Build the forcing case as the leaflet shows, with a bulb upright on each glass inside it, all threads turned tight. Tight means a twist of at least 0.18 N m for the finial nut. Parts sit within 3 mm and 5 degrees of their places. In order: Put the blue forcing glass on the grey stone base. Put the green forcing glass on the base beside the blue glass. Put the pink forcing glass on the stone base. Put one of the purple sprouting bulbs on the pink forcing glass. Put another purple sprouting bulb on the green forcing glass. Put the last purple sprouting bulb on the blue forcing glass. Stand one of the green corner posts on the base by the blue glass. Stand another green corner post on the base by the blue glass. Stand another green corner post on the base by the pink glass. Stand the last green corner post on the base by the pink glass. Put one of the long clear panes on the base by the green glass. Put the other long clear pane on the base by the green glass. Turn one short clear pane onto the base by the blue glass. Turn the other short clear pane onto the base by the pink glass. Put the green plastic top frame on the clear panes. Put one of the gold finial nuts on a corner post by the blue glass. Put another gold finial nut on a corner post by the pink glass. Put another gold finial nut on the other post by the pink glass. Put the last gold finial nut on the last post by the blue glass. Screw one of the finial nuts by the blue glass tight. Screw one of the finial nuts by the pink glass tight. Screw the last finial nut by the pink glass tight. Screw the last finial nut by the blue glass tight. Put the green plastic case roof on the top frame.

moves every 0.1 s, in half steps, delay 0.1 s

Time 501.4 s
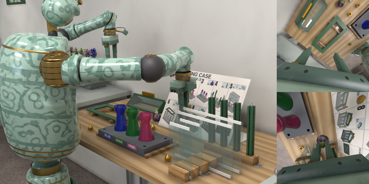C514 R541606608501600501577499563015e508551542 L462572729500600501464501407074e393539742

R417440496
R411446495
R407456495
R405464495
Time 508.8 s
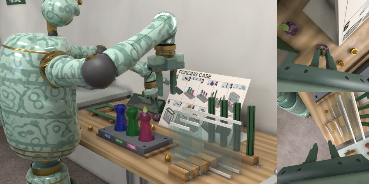C514 R520572532500600500592500539034e472541484 L518637688516599494463500407019e446562723

L498498500500500500497
hold
L500492500
L500478498
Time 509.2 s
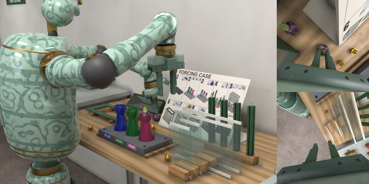C514 R520572532500600500592500539034e472541484 L518637688516599494463500407016e446562723

L500468500
L500470500
L498478500
hold
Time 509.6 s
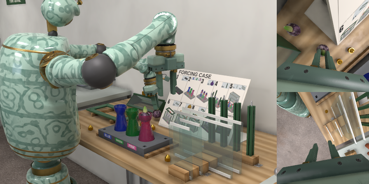C514 R520571532500600500592500539034e472541484 L518632688516598494463500407016e446559724

hold
hold
L500474496
L498448494
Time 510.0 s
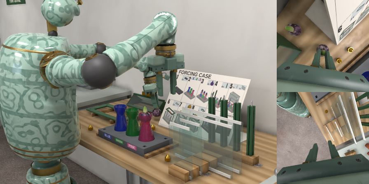C514 R520572532500600500592500539034e472541484 L518630688516599494463500407016e446559724

L493424485
L486412471
L478412454
L473418438
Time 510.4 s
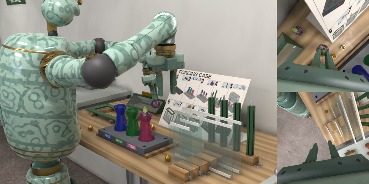C514 R520571532500600500592500538034e472541484 L516616685516598494463501407016e445551725

L468432424e509448487
L463442419e516450479
L461454411e520456474
L461464407
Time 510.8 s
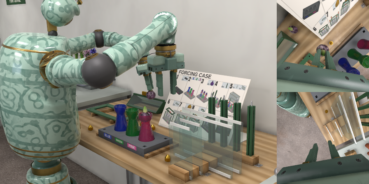C514 R520571532500600500592500538034e472541484 L510601670517598494464501407016e447540723

L458470405
L458474405
L456478401
L458484403
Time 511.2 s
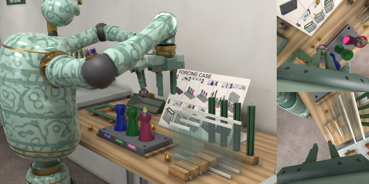C514 R520572532500600500592500539034e472541484 L501594650517598495464501407016e453532714

L458492405
L459498409
L466510426
L476524450
